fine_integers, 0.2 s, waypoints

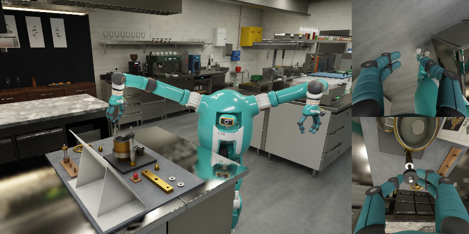R 362 -676 253, -4 -17 -98, 87 -49 5, 24, tips 0 -21 145, 12 19 146, -12 21 147. L 364 385 217, -1 0 -100, 27 -96 0, 40, tips 0 29 145, 12 -28 146, -12 -28 146. Base. Camera 1593 -232 658, -95 -7 -30, -8 100 0
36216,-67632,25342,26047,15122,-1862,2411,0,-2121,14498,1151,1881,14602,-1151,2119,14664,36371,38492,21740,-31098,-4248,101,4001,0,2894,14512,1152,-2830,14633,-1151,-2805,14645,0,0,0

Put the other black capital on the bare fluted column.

36216,-67632,23842,26105,15161,-1811,926,0,-257,13806,1151,618,14131,-1152,509,14152,36349,38461,21765,-31035,-4118,97,4081,0,2903,14509,1151,-2749,14628,-1152,-2814,14639,51,33,4
